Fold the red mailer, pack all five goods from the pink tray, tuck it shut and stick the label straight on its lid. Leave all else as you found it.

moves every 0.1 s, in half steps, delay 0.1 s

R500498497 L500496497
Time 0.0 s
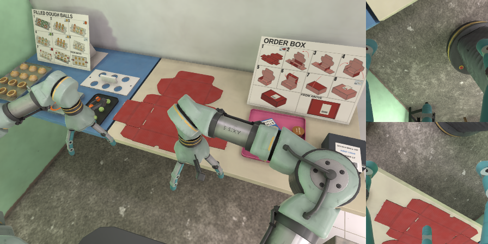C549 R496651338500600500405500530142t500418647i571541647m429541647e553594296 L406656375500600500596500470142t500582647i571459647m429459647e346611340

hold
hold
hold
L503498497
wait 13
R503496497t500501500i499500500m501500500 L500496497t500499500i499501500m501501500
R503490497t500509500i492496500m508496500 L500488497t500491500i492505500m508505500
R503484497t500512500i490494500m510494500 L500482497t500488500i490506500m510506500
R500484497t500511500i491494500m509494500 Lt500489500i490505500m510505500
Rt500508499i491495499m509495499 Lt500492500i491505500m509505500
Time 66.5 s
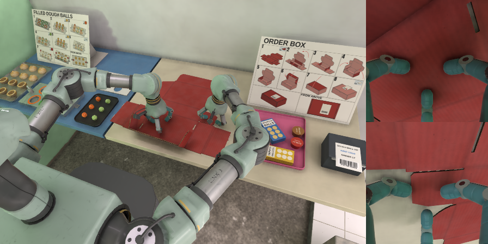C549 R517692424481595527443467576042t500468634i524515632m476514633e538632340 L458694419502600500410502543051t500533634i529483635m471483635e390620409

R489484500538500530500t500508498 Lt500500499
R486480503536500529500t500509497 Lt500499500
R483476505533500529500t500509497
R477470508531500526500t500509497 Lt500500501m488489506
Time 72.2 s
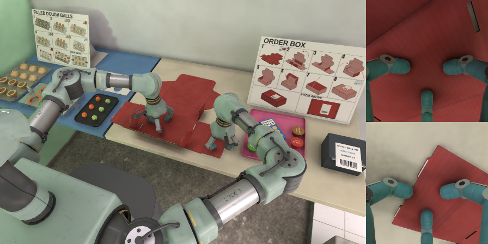C549 R522695389492600504410491542042t500470632i524514632m476514632e551629322 L458694419502600500410502543051t500533634i529483635m470483635e390620408

R494500503505500517500t500503500m500500501 Lm486488507
R496494501512500530500 Lt500501500
R497492500516500540500t500504500m501499500 Li510490508
R499490501519500543500t500505500
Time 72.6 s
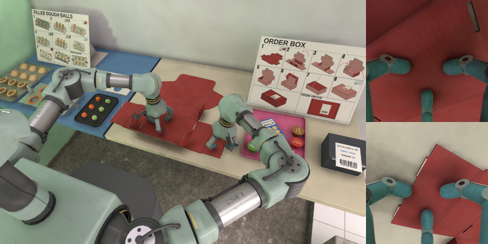C549 R522693389477597511412474541042t500469633i524514633m476514633e553632317 L458694419502600500410502543052t500533634i530484634m470483635e390620408

R499484501520500544500t500506500 Lt500501500
R496480501520500544500t500507499
R493476504519500543500
R489472505518500539500t500508498 Li510489508
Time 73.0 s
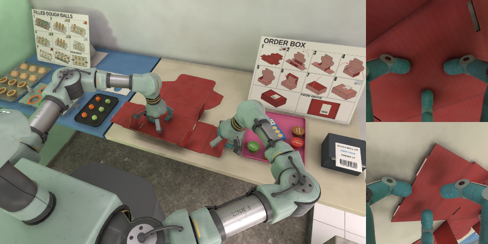C549 R522690389458588520420453537042t500468635i524514633m476514633e556636308 L458694419502600500410502543052t500534633i530484634m470483635e389620409

R483466508514498531500t500509497
R477460511509498524500t500510497
R467460515t500511496 Lt500500501i510488508m485487507
R459466518t500510498
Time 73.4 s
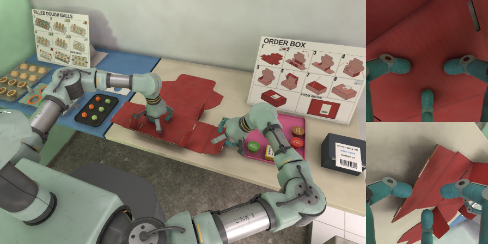C549 R521684389446580526427440534039t500473631i524514633m476514633e557637305 L458694419502600500410502543052t500534634i530484634m470483635e389620409

R453476520501500501500 Lm485486507
R453488520497500497500 Lt500500502i510488508
R456498520496500493500t500497505 Lt500501502
R463508519495498491500t500493508
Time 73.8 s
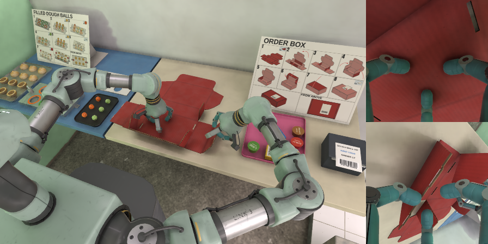C549 R514679393448582525426442534032t500484625i524514633m476514633e556635309 L458694419502600500410502543052t500532634i530483635m470482635e389620409

R490528510t500490510e494500517
R520550498496500496500t500488510 Lm485488506
R544550491t500492503 L496546496t500503502i510489507
R548548487499500499500
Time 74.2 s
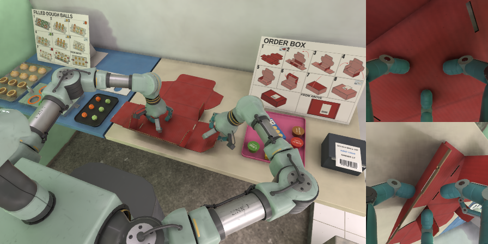C549 R516685393450583523424445535040t500471636i524514633m476514633e556636310 L458694419502600500410502543052t500532634i530483635m470482635e390620408

R533532491t500499498 Lt500504502
R516516496t500502497
hold
hold
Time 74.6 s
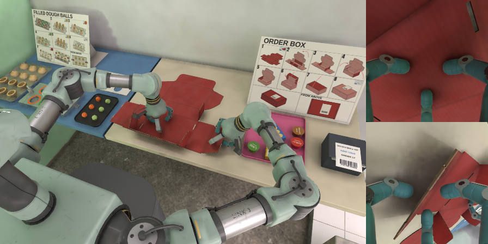C549 R520690391450584523424445535040t500472633i524514633m476514633e556638308 L458694419502600500410502543052t500533634i530483635m470482635e390620408

Lt500505503m485489506
Rt500505500i495497500m505497500
Lm485489505
Rt500505500
Rt500503500i495497500m505497500 Lt500506503
Rt500503500i495497500m505497500
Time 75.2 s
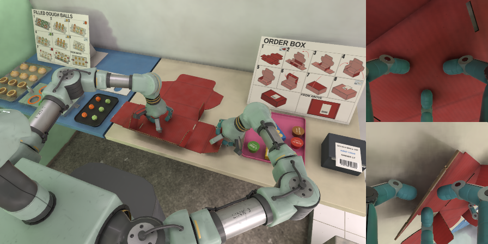C549 R520690391450584523424445535029t500477633i520512633m481511633e556638308 L458694419502600500410502543052t500533634i530483635m470482635e390620408

Rt500503500i495497500m505497500 Lt500506502
Rt500504500i495497499m505497499 Lm486490505
Rt500504500i495497500m505497500 Lm487490505
Rt500504500i495497500m505497500
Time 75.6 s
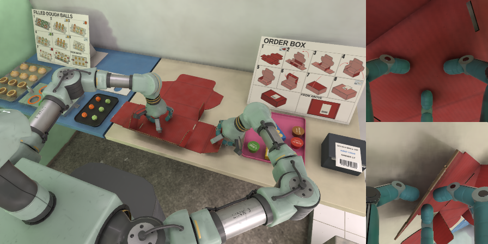C549 R520690391450584523424445535018t500481633i514508633m486508633e556638308 L458694419502600500410502543053t500534634i530483635m469482635e390620408

Rt500504500i496497500m504497500 Li510488507
Rt500505500i495497500m505497500 Lm488491506
Rt500500499i495497500m505497500
Rt500499499m505497499
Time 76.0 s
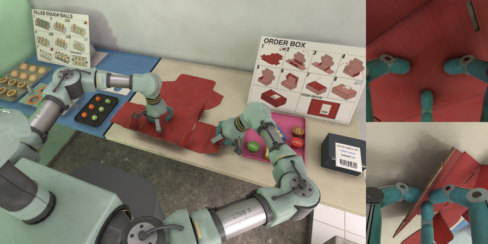C549 R520689391450584523424445535008t500485634i509506633m491506634e556638308 L458694419502600500410502543053t500534634i530483635m469482635e390620408

Rt500502499m503498499 Lt500504503
Rt500510495i491494492m509494492 Lm489491506
Rt500517489i484490483m517490483
Rt500520485i479487476m521487476 Lm489492506
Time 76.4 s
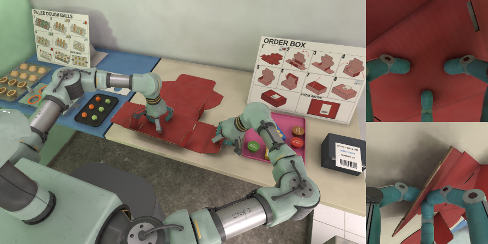C549 R520689391450583523424445535005t500485633i507505633m493505633e556638308 L458694419502600500410502543053t500534634i530483635m469482635e390620408

Rt500518486i480487479m520487478 Lt500503503
Rt500518486m520487479 Li510487507m490492506
hold
R501500501499500496500
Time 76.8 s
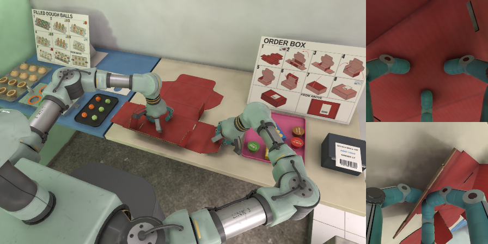C549 R520689391450583523424445535002t500487633i506504631m495504632e556638308 L458694419502600500410502543053t500534634i530483635m469482635e390620408

R494488506495500486500 Lm490493505
R483472511488500476500
R473458515485500467500
R466448519484500463500 Lm491494505
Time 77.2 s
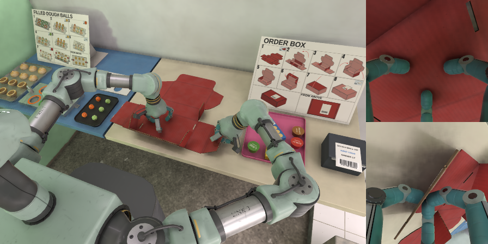C549 R518686392456588520420452537001t500488632i506505632m495505632e555633313 L458694419502600500410501543053t500534634i530483635m469482635e390620408

R461442520484500460500 Li510488506
R456438523482500461500
R450438526484500463500t500514489
R443442527484500466500 Lm492495505
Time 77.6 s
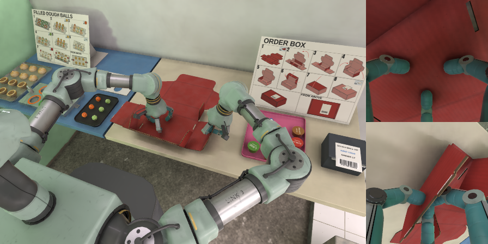C549 R512677395477597511412474541000t500489631i506504632m495504632e549621325 L458694419502600500410501543053t500534634i530483635m469482635e390620408

R439448528485500467500 Lm492495506
R436456531485500467500
R433466531486500469500 Lm492496506
R437476530488500473500 Lm493496506
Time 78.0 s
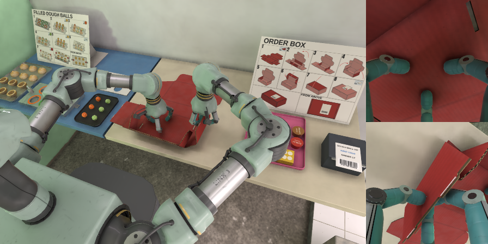C549 R503669399497600502409496542000t500489631i506504632m495504632e536608339 L458694419502600500410501543053t500534634i530483635m469482635e390620408

R457488522
R477496511 Lm493496505
R493500504
Lm493497505
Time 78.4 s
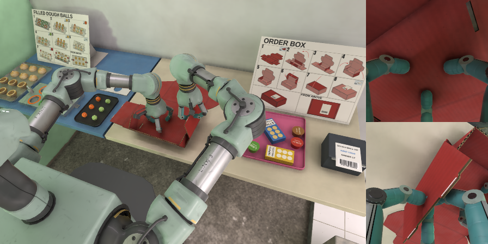C549 R496666402507600497410507542000t500489630i506504632m495504632e529604345 L458694419502600500410501543053t500534634i530483635m469482635e390620408

hold
R501502501t500514490m519488479 Lm494497505
R509502497501498504500t500506495i490493488m510493488
R520504492503500509500t500493500i506503497m493503497
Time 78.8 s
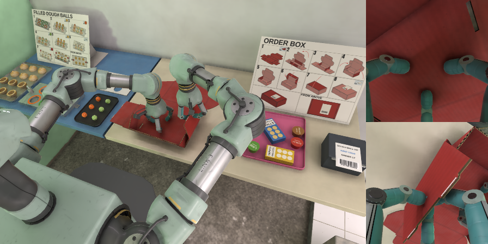C549 R496666402506600498410506542000t500489630i506504632m495504632e530605345 L458694419502600500410502543053t500534634i530483635m469482635e390620408

R536508485507500516500t500484504i518509501m482509501 Lm494498505
R550510480511500523500t500482503i518510502m481510502
R560510476512500527500t500485502i514508503m486508503 Li509487507
R563508473512500530500t500491500 Lm495498505
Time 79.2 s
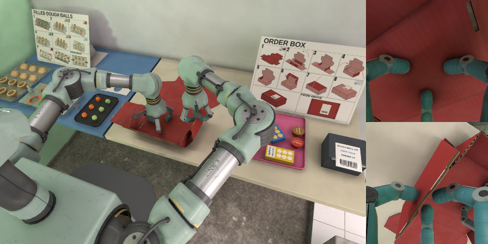C549 R502667400497600502409496542033t500473633i520512632m480512632e540610336 L458694419502600500410502543053t500534634i530483635m469482635e390620408

R561500474512500527500t500499500 Lm495499505
R560488476511500526500t500503499
R554474478509500521500
R540464492510500516500
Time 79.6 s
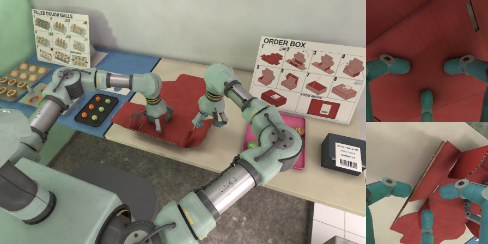C549 R512667395480598509411478541041t500470633i524514632m476514633e549615323 L458694419502600500410501544053t500534634i530483635m469482635e390620408

R502476542511502492500t500501500 Lm496499504
R464494595516504468500
R437508633518504449500
R431516639518506447500
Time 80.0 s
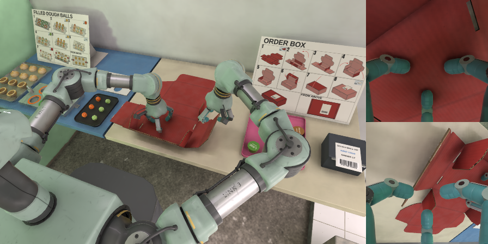C549 R512663403487598517411481540040t500472632i524514632m476514633e543613332 L458694419502600500410501544053t500534634i530483635m469482635e390620408

R441534623515504458500
R454548600510504473500 Lm497499504
R476542562506502486500 Lm497500504
R490524529
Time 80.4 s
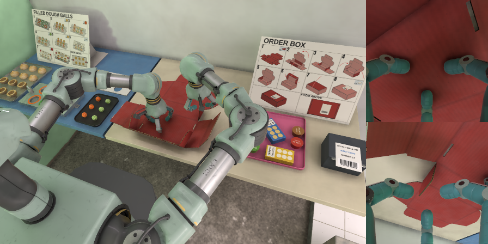C549 R503669424510597524409499542040t500472632i524514632m476514633e528614348 L458694419502600500410501544053t500534634i530483635m469482635e390620408

R498508510
hold
Lt500502503i509486507
R503506503t500505500i496498500m504497500 Lt500502502
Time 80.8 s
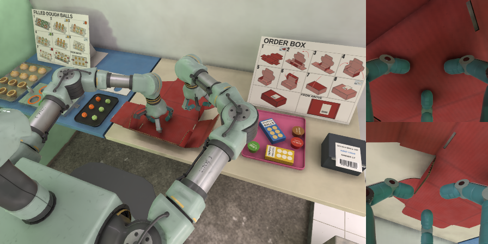C549 R503671426512596525409500542040t500472632i524514632m476514633e528615349 L458694419502600500410501544053t500534634i530483635m469482635e390620408

R505532509 Lm498500503
R511556514i496498500m504497500
R512566519t500503500i496497500m505498500 Lm498501503
R512558516t500503500i496497500m505498500
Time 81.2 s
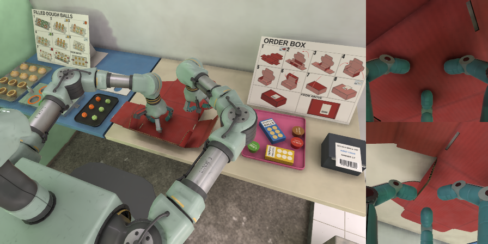C549 R504678428512596525409500542030t500477632i520512632m480511633e527620350 L458694419502600500410502544053t500534634i530483635m469482635e390620408

R508542511i496497500m505498500
R507528507t500503500i496498500m505497500 Lm499501504
R503514506t500504500i496498500m504497500 Lm499501503
Rt500504500i496498500m504497500
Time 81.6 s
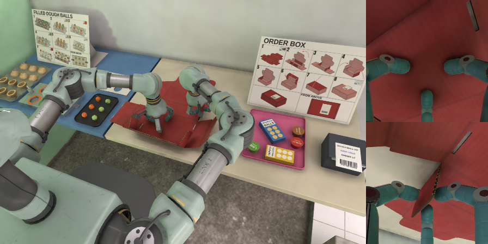C549 R505684429512596525409500542018t500481632i515508633m487508633e527624351 L458694419502600500410502544053t500534634i530483635m469482635e390620408

Rt500504500i496498500m505497500
Rt500504500i496498500m505497500 Li509485506
Rt500504500i496498500m505497500 Lm500502503
Rt500504500i496497500m505497500
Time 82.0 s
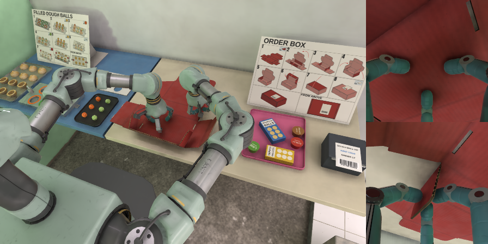C549 R505684429512596525409500542007t500486633i510506633m492504633e527624351 L458694419502600500410502544053t500534634i530483635m470482635e390620408

Rt500505500i496497500m505497500 Lt500501503
R501500499t500499500i496497500m501500499
R499498496t500499500i495498500
R496496490503500500500t500505497i495497496m507496495
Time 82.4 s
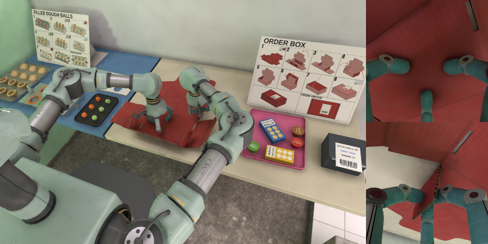C549 R505684429512596525409500542004t500486633i507504634m493504633e527624351 L458694420502600500410501544053t500533634i530483635m470482635e390620408

R492492483t500513492i487493488m515491487 Li508486507m500503503
R489490477t500518487i481489479m522488479
R486490471501500499500t500518486i480488477m522487477
R486492469503500497500i480487478m522486477e517482483 Lm500504503
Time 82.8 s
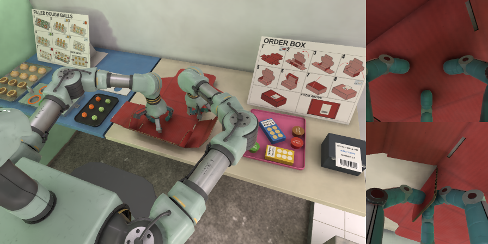C549 R503683426512596527409499542000t500490632i505505632m495504632e529623348 L458694420501600500410501544053t500533634i530483635m470482635e390619408

R485498464
R482504461501500499500 Lt500502503
R484512460501500499500 Li507486507m500504503
R482518461501500499500
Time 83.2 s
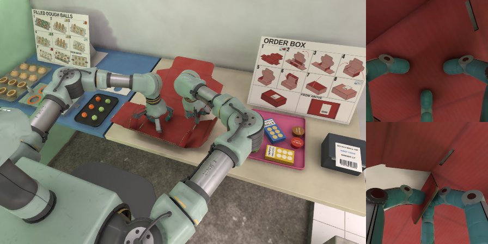C549 R501682421513594530409500542000t500490632i505504632m495504632e532620346 L458694420502600500410501544053t500533634i530483635m470482635e390619408

R484524463501500499500 Lm501505502
R487528466501500499500 Lt500503502
R488532467
R488534470500500500500
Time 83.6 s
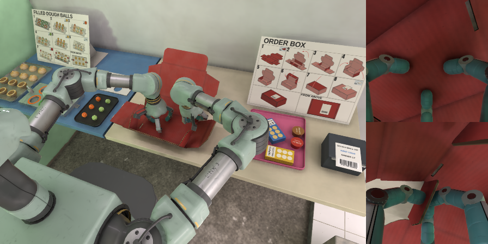C549 R498684415514593533409499541000t500490632i505504632m495504632e535621343 L458694419502600500410501544052t500534634i530483635m470483635e390620408

R491536473500502500500
R492536477501502499500 Li506486506
R493536479
R495534483501500499500
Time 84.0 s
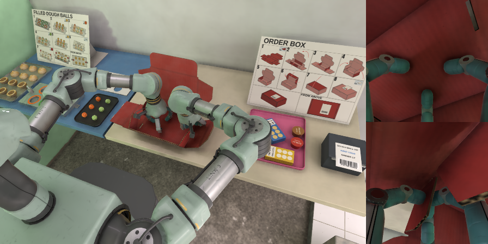C549 R496689411515593534409499542000t500490632i505504632m495504632e536623342 L458694419502600500410502544052t500534634i530483635m470483635e390620408

R497526489
R499518493
hold
hold
L496482496t500504504i511482511m496501508
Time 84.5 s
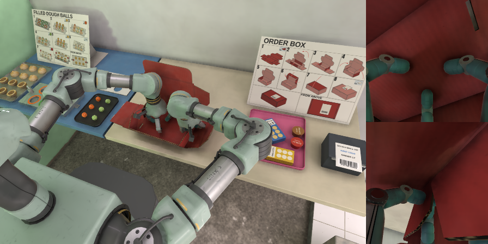C549 R496690411516592536409499541000t500490632i505504632m495504632e536624342 L458694419502600500410502544052t500534634i530483635m470483635e390620408

L492462491t500514511i519477514m487496514
L495430489t500521510i523478511m480491513
L493406487503496500500t500519507i523484502m482488505
L490388490503486500500i507504500m491492500
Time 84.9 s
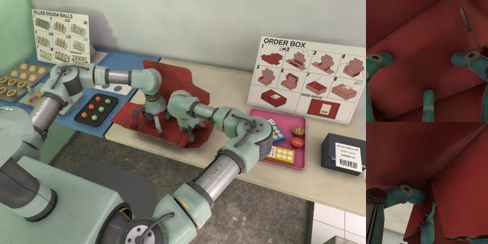C549 R496690411515592536409499541000t500490632i505504632m495504632e537623342 L457682418500600500409500543104t500555647i554458647m451474649e389612408

L482392493501472501500i499511499m497495498
L475422497499448501500
L466454502500428500500i496507499
L460476505500414500500
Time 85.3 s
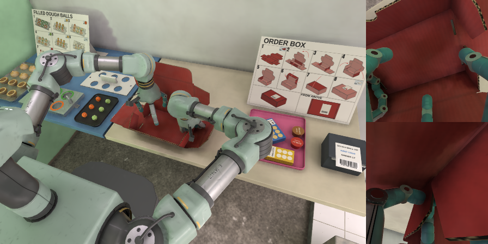C549 R496690411516592536409499541000t500490632i505504632m495504632e537624342 L454670418500600500402500518101t500558646i551470647m450471647e385600406

L459484506500410500500
L460486505500410500500
L460488505500410500500e479458487
L464492509500410500500e483462486
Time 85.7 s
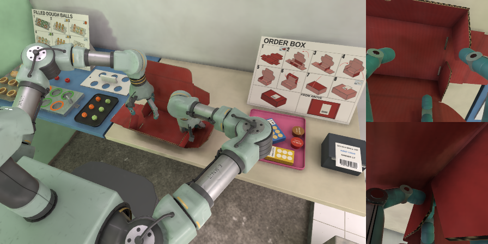C549 R496690411516592536409499541000t500490632i505504632m495504632e537623342 L446668419500600501406500465100t500558646i550471646m450471647e380592404

L469496516500410500500e485480493
L474504522499410499500e487500501
L478510529500410500500e487520510
L480514531500410500500e493520510
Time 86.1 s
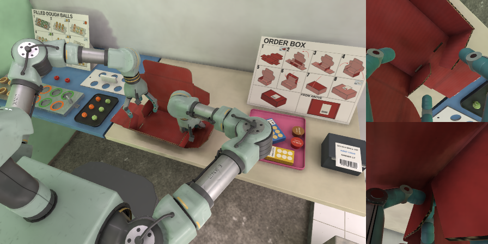C549 R496690411516592536409499541000t500490632i505504632m495504632e537624342 L442668423500600500438500421100t500558646i550471646m450471647e376590403

L481516529500414500500e494526511
L488510520500440500500e494520508
hold
hold
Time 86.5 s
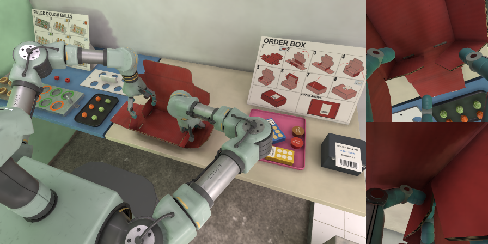C549 R496690411516592536409499541000t500490632i505504632m495504632e537623342 L439670427500600500474500404100t500558646i550471646m450471647e375593404

L499500499500498500500
hold
Lt500508500i492505500m509505499
Lt500507501i484509500m516510500
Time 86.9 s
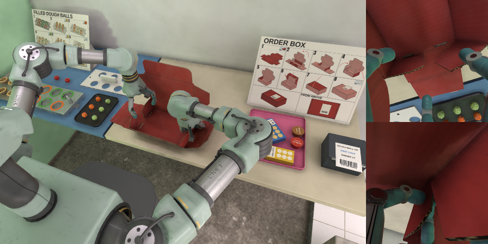C549 R496690411516592536409499541000t500490632i505504632m495504632e537623342 L439671427500600500475500403099t500559646i549472646m451472647e375593404

Lt500516497m516509500
Lt500524492i487507500m512507500
Lt500523492
Lt500516495
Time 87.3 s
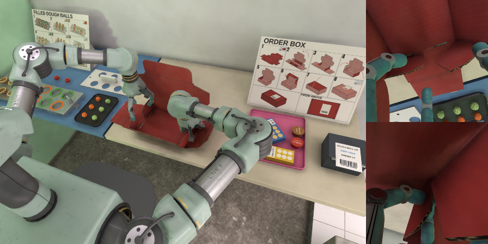C549 R496690411516592536409499541000t500490632i505504632m495504632e537623342 L439671427500600500474500403090t500584640i533481647m468481647e375593404

Lt500509497
Lt500507498
Lt500507497
Lt500507497
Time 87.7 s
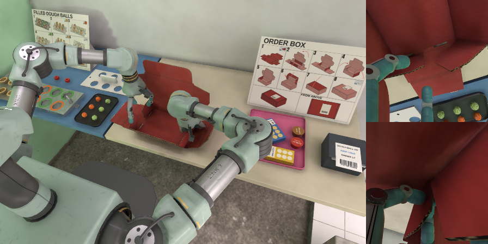C549 R496690411516592536409499541000t500490632i505504632m495504632e537623342 L439671427500600500474500403095t500595637i531482647m469482647e375593404

Lt500507497
Lt500506497
Lt500506497
Lt500506497
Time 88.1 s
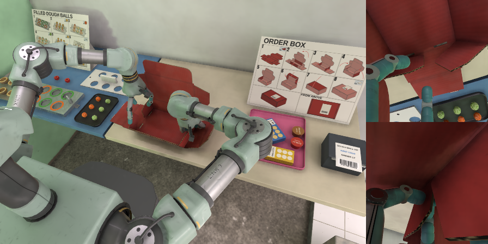C549 R496690411516592536409499541000t500490632i505504632m495504632e537623342 L439671427500600500474500403101t500603633i531482647m469482647e375593404

Lt500506497
Lt500506496
L501498499t500507494
Lt500508492
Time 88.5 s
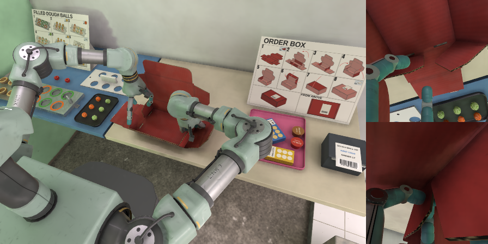C549 R496690411516592536409499541000t500490632i505504632m495504632e537623342 L439671427500600500474500403106t500611628i531482647m469482647e375593404

hold
Lt500504496
hold
hold
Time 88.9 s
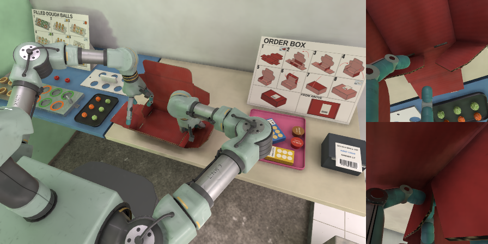C549 R496690411516592536409499541000t500490632i505504632m495504632e537623342 L439671427500600500474500403110t500618622i531482647m469482647e375593404

L497522491
L495546486
L492564483
L493562484
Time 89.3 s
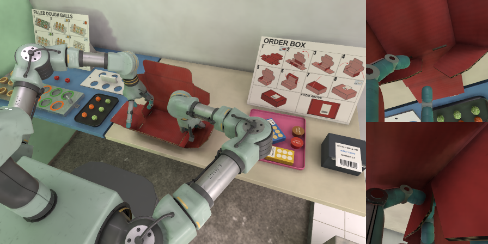C549 R496690411516592536409499541000t500490632i505504632m495504632e537624342 L439677425500600500474500403111t500618622i531482647m469482647e374596405

L497548494500502500500
L503528506
L507512516
L511502517
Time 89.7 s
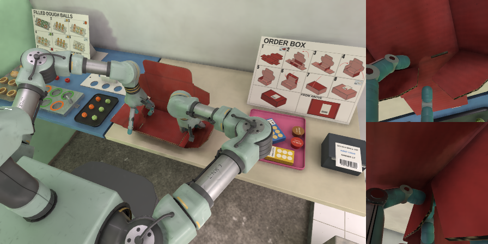C549 R496690411516592536409499541000t500490632i505504632m495504632e537623342 L439684426500600500473500404111t500618622i531482647m469482647e375600407

L511498520
L511498520
L509498521
L510498519t500499501
